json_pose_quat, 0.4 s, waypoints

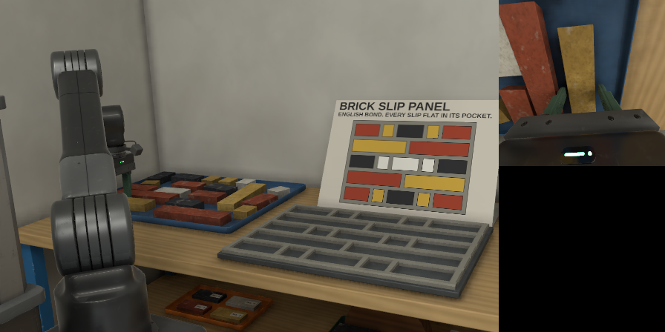R 592 463 29, 0 0 -100, -100 -5 0, 62. Base. Camera -540 -657 440, 83 51 -22, 51 -86 -6
{"arm": {"position": [0.592, 0.463, 0.029], "rotation": [0.001, 0.725, -0.689, -0.001], "gripper": 0.062}, "base": [0.000, 0.000, 0.000]}

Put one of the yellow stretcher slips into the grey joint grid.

{"arm": {"position": [0.593, 0.463, 0.029], "rotation": [0.002, 0.725, -0.689, -0.001], "gripper": 0.040}}
